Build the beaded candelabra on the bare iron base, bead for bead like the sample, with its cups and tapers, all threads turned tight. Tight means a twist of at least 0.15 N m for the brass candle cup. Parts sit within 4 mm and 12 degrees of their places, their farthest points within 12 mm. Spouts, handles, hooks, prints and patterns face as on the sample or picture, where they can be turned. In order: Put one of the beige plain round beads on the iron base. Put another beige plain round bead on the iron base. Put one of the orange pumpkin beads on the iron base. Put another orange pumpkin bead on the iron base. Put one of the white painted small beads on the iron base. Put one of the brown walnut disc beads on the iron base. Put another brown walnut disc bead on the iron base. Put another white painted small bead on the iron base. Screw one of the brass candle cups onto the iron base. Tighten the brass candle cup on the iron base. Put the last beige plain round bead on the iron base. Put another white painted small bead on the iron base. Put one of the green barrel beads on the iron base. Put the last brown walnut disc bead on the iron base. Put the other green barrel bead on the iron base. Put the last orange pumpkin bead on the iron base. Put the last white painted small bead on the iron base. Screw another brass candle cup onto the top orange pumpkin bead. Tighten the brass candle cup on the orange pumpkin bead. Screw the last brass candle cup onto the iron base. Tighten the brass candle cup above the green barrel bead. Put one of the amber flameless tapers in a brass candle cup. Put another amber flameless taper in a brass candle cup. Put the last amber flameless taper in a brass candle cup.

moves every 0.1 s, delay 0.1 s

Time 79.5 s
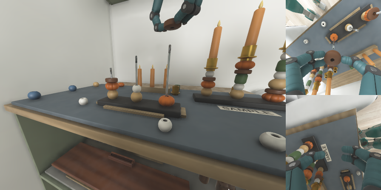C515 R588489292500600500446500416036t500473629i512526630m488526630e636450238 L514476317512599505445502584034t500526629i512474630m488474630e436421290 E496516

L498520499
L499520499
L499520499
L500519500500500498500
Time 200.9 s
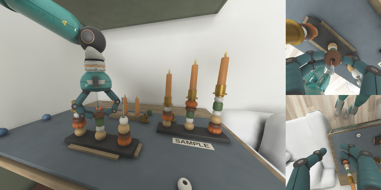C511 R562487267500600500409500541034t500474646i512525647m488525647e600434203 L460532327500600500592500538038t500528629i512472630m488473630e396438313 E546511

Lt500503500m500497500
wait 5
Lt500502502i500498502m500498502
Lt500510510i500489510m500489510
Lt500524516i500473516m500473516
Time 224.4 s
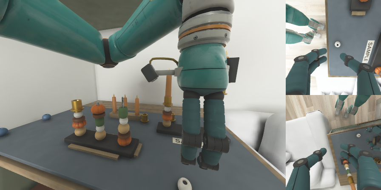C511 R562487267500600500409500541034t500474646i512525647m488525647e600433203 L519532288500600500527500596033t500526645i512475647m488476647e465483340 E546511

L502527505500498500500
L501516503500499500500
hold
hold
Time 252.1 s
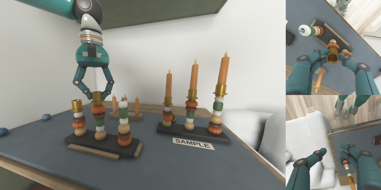C511 R562487267500600499409500541034t500474646i512525647m488525647e600433203 L459513327499600500408499461019t500518645i512480646m488483646e390438306 E546511

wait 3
Lt500472485i500525489m500522490
L501499499t500486494i500513496m500511496
Lt500501500i500500501m500500501
L502499499t500501500i500498500m500499500
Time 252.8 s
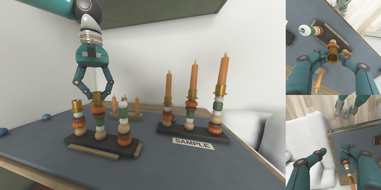C511 R562487267500600499409500541034t500474646i512525647m488525647e600433203 L459513327499600500408499461020t500519645i512480646m488483646e390438306 E546511

Lt500502500i500497500m500497500
Lt500502499i500496499m500496499
Li500497500
L500500500t500501500
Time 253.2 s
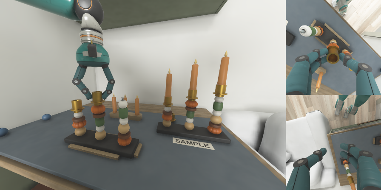C511 R562487267500600499409500541034t500474646i512525647m488525647e600433203 L460513327499600500408499461027t500523645i512477646m488479646e390438307 E546511

Lm500499500
L499500500500491500500
L500500500500477500500t500501500m500499500
L500500499500463500500t500502500m500498501
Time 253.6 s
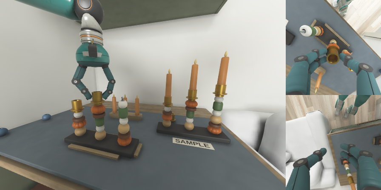C511 R562487267500600499409500541034t500474646i512525647m488525647e600433203 L460513327499600500412499452029t500523645i512476646m488478645e390438306 E546511

L500500499500453500500
L501500499501448500500m500498501
L501500499501447500500
L501500499501447500500e501500501
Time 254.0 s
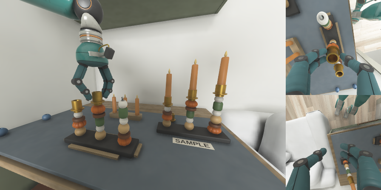C511 R562487267500600500409500541034t500474646i512525647m488525647e600433203 L460513326500600500463500407032t500525645i512476646m488476646e391436306 E546511

L501500499500446500500t500501501
L501500499500446500500
L501501499500446501500
L502500500500447501500
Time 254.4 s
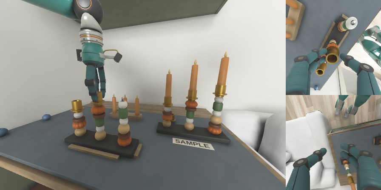C511 R562487267500600499409500541034t500474646i512525647m488525647e600433203 L460513326499600500541501409033t500526646i512476646m488476647e391436306 E546511

L502500501500447500500
L501500501501446500500
L500500501501446501500
L501500501501446501500e501500501
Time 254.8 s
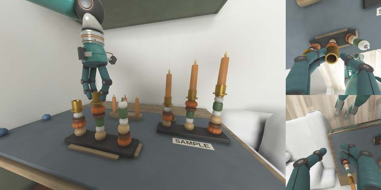C511 R562487267500600499409500541034t500474646i512525647m488525647e600433203 L461513326499600500594501465033t500526646i512476646m488476647e392435306 E546511

L501500501501447500500
L501500501500447500500
L500499501500446500500
L500500501500446500500e501498500
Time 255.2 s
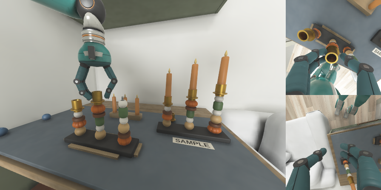C511 R562487267500600500409500541034t500474646i512525647m488525647e600433203 L461513327499600500591501542033t500526646i512476646m488476647e393433306 E546511

L499500501501447501500
L499500502501447501500
L499500501500446500500
L499500501500446500500
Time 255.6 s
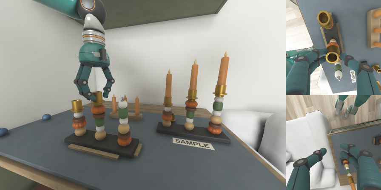C511 R562487267500600499409500541034t500474646i512525647m488525647e600433203 L461513327498600500534501594033t500526646i512476646m488476647e394432305 E546511

L499500501500447501500
L499500500500447501500e502495497
L499500500501446500500
L499500500501446500500
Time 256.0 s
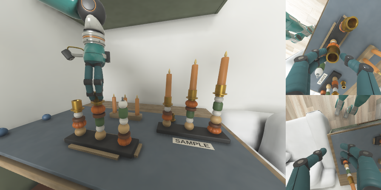C511 R562487267500600499409500541034t500474646i512525647m488525647e600433203 L460513327499600499456501590033t500526646i512476646m488476647e395429304 E546511

L499500500501447500500t500498500m500501500e503491495
L499500499500452501500t500494500i500505500m500505500
L499500499500459500500
L499500500500472500500t500494500i500505500m500505500
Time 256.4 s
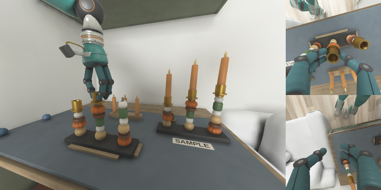C511 R562487267500600500409500541034t500474646i512525647m488525647e600433203 L460513327499600499407500537028t500523646i512478647m488478647e397425302 E546511

L500500500500488500500t500499500i500505500m500505500
L500500500500506500500i500499500m500505500
L500500500500523500500t500491497i500505498m500505498
L501501501500537500500t500478491i500515495m500513495
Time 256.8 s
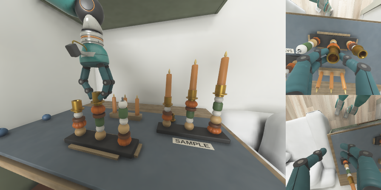C511 R562487267500600499409500541034t500474646i512525647m488525647e600433203 L460513327499600500404500529024t500522646i512479647m488482647e397425301 E546511

L501501500499547500500t500469485i500524491m500520491
L501500500499552499500t500474487i500520492m500517492
L502500500499554499500t500473486i500522491m500519492
L502500500500554500500t500471485i500524490m500521491e496512507
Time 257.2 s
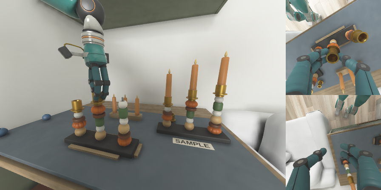C511 R562487267500600499409500541034t500474646i512525647m488525647e600433203 L460514327499600499445501584020t500518645i512480646m488483646e395429304 E546511

L502499499500554500500t500469483i500526489m500522490
L502499499500554499500m500523490
L501499499500553499500i500526488
L501499499500553500500
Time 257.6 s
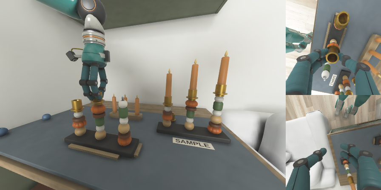C511 R562487267500600500409500541034t500474646i512525647m488525647e600433203 L461513327499600499522501598019t500518645i512480646m488483646e394432305 E546511

L501499499500554500500
L501499499499554499500
L501499499499554499500
L501499499500554500500
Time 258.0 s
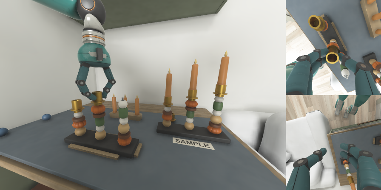C511 R562487267500600500409500541034t500474646i512525647m488525647e600433203 L461513327499600499585502553019t500518645i512480646m488483646e393434306 E546511

L501499499500554500500e497506502
L500499499500554499500
L500499499499554499500
L500499500499554499500
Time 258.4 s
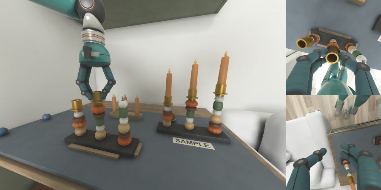C511 R562487267500600499409500541034t500474646i512525647m488525647e600433203 L461513326499600500597501476019t500518645i512480646m488483646e392435306 E546511

L500499500499553499500
L500499500500553499500
L500499500500554499500
L501499500499554499500
